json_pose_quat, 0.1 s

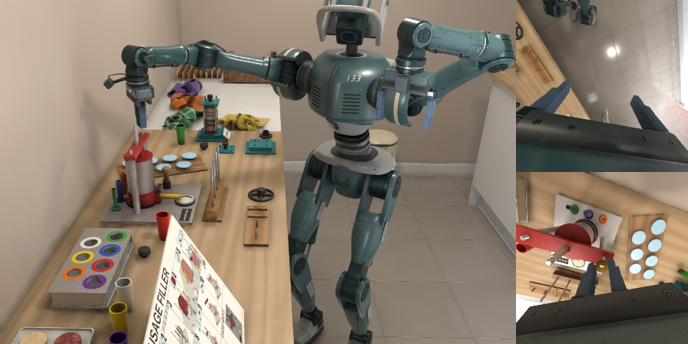R 568 -434 254, -1 0 -100, -42 -91 1, 22. L 400 338 389, 0 0 -100, 0 100 0, 110. Base. Camera 1588 771 826, -73 -53 -43, -60 80 1
{"right": {"position": [0.568, -0.434, 0.254], "rotation": [0.003, 0.977, -0.212, -0.002], "gripper": 0.022}, "left": {"position": [0.400, 0.338, 0.389], "rotation": [0.000, 0.000, -1.000, 0.000], "gripper": 0.110}, "base": [0.000, 0.000, 0.000]}

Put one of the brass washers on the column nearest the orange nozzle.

{"right": {"position": [0.566, -0.436, 0.241], "rotation": [0.003, 0.977, -0.213, -0.001], "gripper": 0.001}}
